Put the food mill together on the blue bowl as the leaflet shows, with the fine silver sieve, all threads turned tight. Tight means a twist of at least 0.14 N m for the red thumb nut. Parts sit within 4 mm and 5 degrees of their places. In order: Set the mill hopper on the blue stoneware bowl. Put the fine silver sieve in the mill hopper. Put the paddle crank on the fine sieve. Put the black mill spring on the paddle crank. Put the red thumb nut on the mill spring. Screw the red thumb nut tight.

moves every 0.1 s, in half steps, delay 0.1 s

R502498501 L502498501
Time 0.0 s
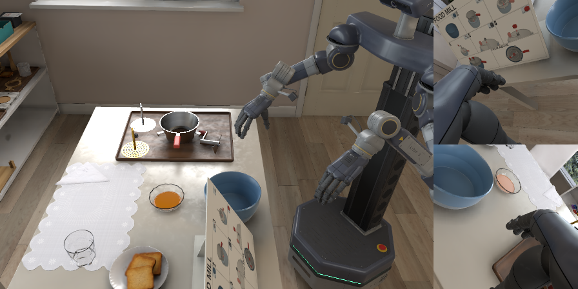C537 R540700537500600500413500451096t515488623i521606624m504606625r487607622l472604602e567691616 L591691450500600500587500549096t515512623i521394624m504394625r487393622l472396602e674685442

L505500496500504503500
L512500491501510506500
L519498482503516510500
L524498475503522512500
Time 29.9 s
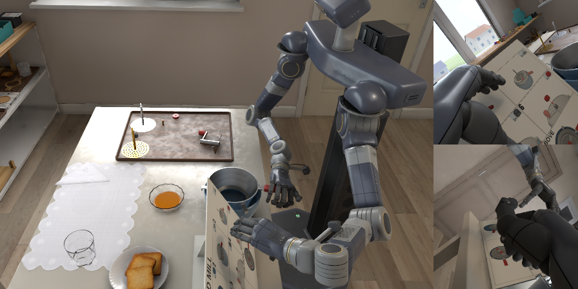C537 R555728463470568433511433427000t555591568i522550594m505552601r489551599l469557601e551720592 L529691403472586542570548447096t515512623i521394624m504394625r487393622l472396602e607690416

Ri501501504m499506506r499505505l500504502
Ri501501504m500504505r500504504l500503502
Ri500501504m500503504r500503504l500504502
Ri500501504m500502504r500503504l499503502
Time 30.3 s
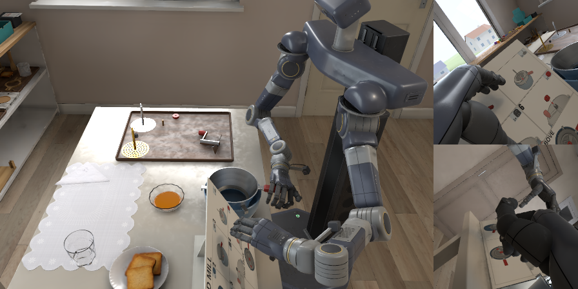C537 R555728463470568433511433427000t554591568i523550599m504560609r488559606l469563604e551720592 L529691403472586542570548447096t515512623i521394624m504394625r487393622l472396602e607690416

Ri500501504m500502504r500502503l499503502
Ri500501504m500502504r500503503l499503502
Ri500501504m500503504r500503503l499503501
Ri499502504m500503504r500503503l499504501
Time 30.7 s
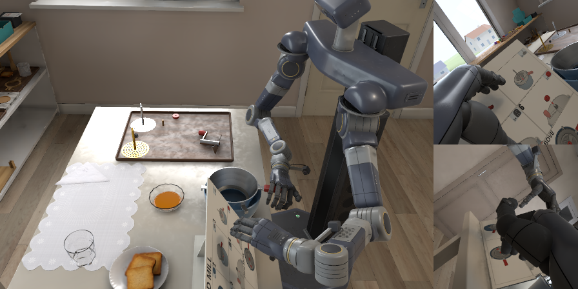C537 R555728463470568433511433427000t554591568i523552605m505564615r488563611l468568607e551720592 L529691403472586542570548447096t515512623i521394624m504394625r487393622l472396602e607690416

Ri499502504m500503504r500502503l499504501
Ri499502504m500503504r500502503l500503501
Ri499503503m500503503r500502503l500503501
R502496501i499503503m500503503r500503503l500503501
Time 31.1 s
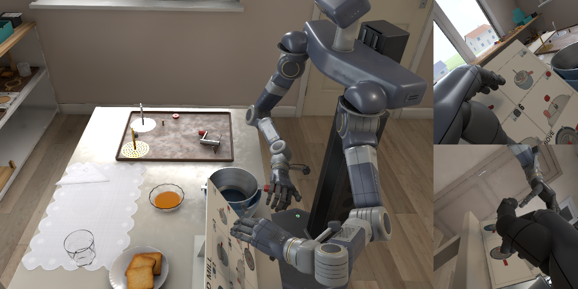C537 R555728463470568433511433427000t554591568i522555610m505568620r488566615l467572608e551720592 L529691403472586542570548447096t515512623i521394624m504394625r487393622l472396602e607690416

R500484497i499503503m500504503r500503503
R499468492i499502503m500504503r500504503
R500446493i500502503m499504503r500504503e452484471
R501426498500500500500i500502503r500504502e441476468
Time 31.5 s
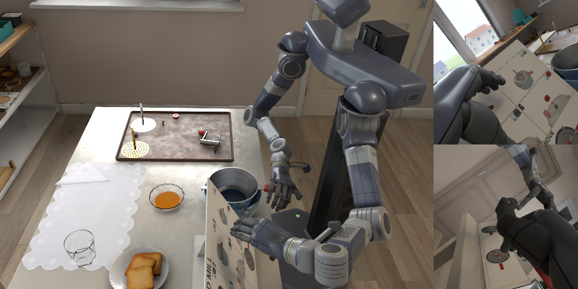C537 R555723461470568433511433427000t555591568i521558614m504572624r488570619l467575609e548719590 L529691403472586542570548447096t515512623i521394624m504394625r487393622l472396602e607690416

R493418510501504498500i500502503m500501501r500503502e446474475
R482420524501508496500i500503503r500502501
R464446545500514493500i500503503
R445480564500522490500i500503503
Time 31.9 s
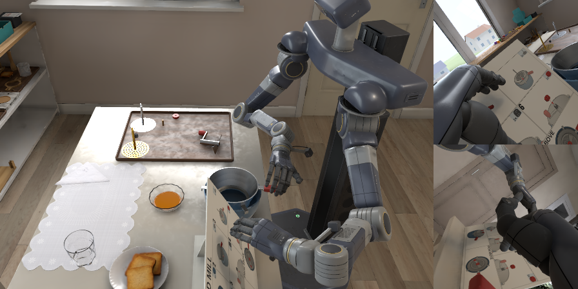C537 R552706464469569435507433426000t554591568i521561618m504574625r488574621l467575609e537714585 L529691403472586542570548447096t515512623i521394624m504394625r487393622l472396602e607690416

R435498573502526487500i500503503
R435500576502526487500i500504503e507488568
R435502576502526487500i500504502
R433502575502526487500i500504502
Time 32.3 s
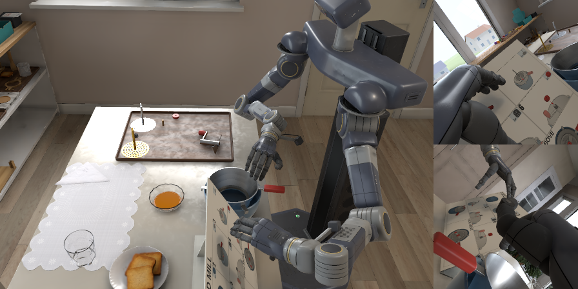C537 R538705480464573442486434426000t554591568i521566622m504574625r488574621l467575609e539712599 L529691403472586542570548447096t515512623i521394624m504394625r487393622l472396602e607691416

R433500575505526486500i500504502
R435500576505526486500i500503502
R435500576502526487500i500504502
R433500575502526487500i500504502
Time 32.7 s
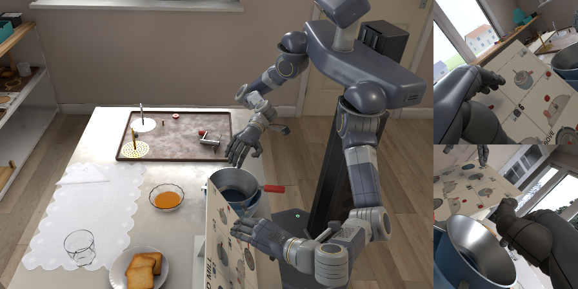C537 R523706497462579451465439429000t554591568i521571624m504574625r488574621l467575609e541707613 L529691403472586542570548447096t515512623i521394624m504394625r487393622l472396602e607691416

R435500573504526488500
R433500575504528488500
R433500575502526487500e511466546
R435500573502526487500e508462543
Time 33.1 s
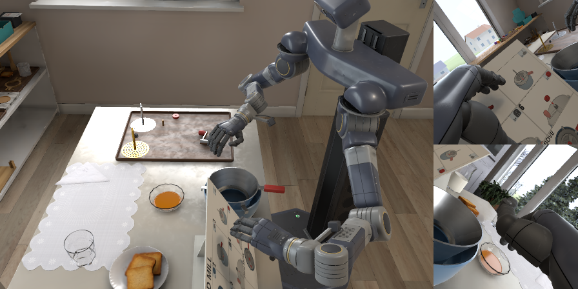C537 R508706514461583461445445437000t555591568i521574626m504574625r488574621l467575609e545701625 L529691403472586542570548447096t515512623i521394624m504394625r487393622l472396602e607691416

R433500575502526487500
R433500575502526487500
R433500575502526487500
R433500575504526488500
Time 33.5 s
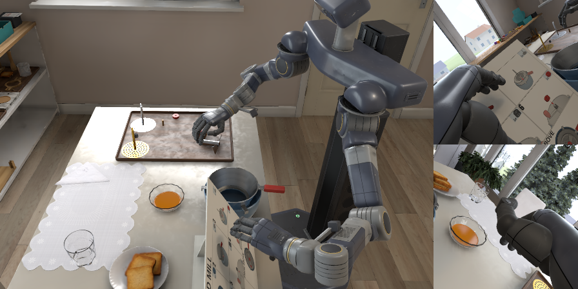C537 R493707530463588470428453449000t555591568i521574626m504574625r488574621l467575609e547693634 L529691403472586542570548447096t515512623i521394624m504394625r487393622l472396602e607690416

R433500575504526488500
R435500573502526487500e491464518
R433500575502526487500
R433498575502526487500
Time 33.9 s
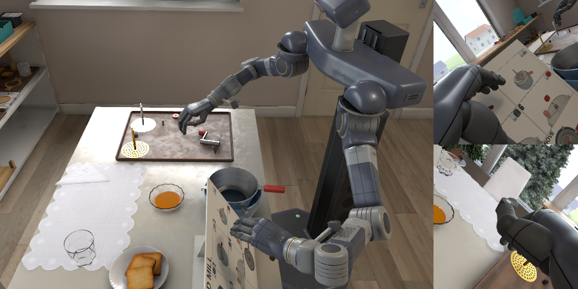C537 R478707547468592479415462463000t554591568i521574626m504574625r488574621l467575609e547686639 L529691403472586542570548447096t515512623i521394624m504394625r487393622l472396602e607690416

R433500575504526488500
R433500575504526488500e481468506
R433500575502526487500e478466503
R433500575502526487500e476470499
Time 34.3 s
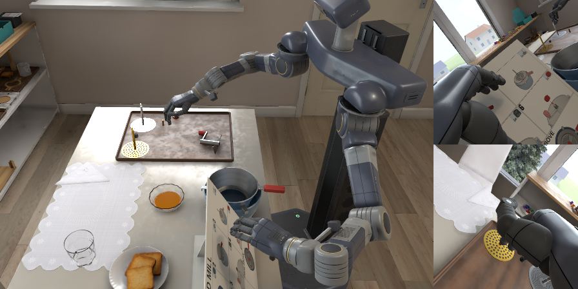C537 R463707564474596487406472480000t554591568i521574626m504574625r488574621l467575609e544679641 L529691403472586541570548447096t515512623i521394624m504394625r487393622l472396602e607691416

R432500574504526488500e474476495
R433500575504526488500e469472492
R433500575502526487500
R433500575502526487500
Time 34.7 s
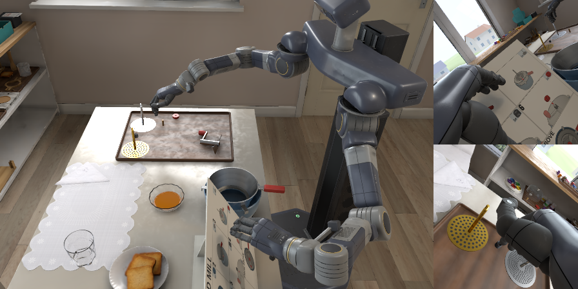C537 R448708580483598493402482499000t554591568i521574626m504574625r488574621l467575609e539672641 L529691403472587541570548447096t515512623i521394624m504394625r487393622l472396602e607690416

R433500575504526488500
R433498575504526488500e460474477
R437500570503524490500e456468475
R441500565503522490500
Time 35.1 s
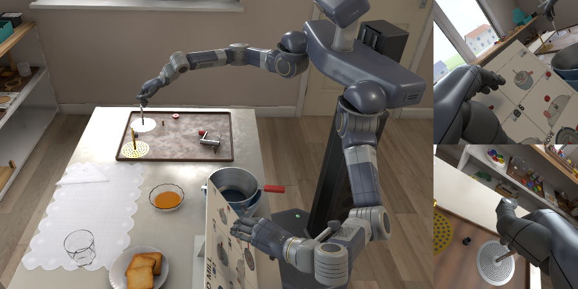C537 R433708597492600497402493518000t555591568i521574626m504574625r488574621l467575609e531667637 L529691403472587541570548447096t515512623i521394624m504394625r487393622l472396602e607690416

R451500556502520491500
R461498546503516492500
R471498536504512495500
R481498526501510498500
